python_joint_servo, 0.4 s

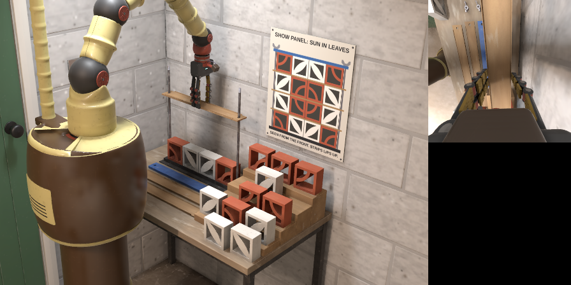R joints -15 33 25 78 0 43 -80, 665 167 354, 0 0 -100, 100 8 0, 57. Torso joints 410. Base. Camera -917 -1638 1255, 61 67 -41, 74 -67 1
arm.servo_j([-0.254, 0.580, 0.442, 1.367, 0.004, 0.745, -1.396])
arm.gripper.move(0.057)
torso.move(0.410)
base.move(0.000, 0.000, 0.000)

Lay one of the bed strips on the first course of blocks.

arm.servo_j([-0.253, 0.619, 0.459, 1.352, 0.005, 0.703, -1.397])
arm.gripper.move(0.046)
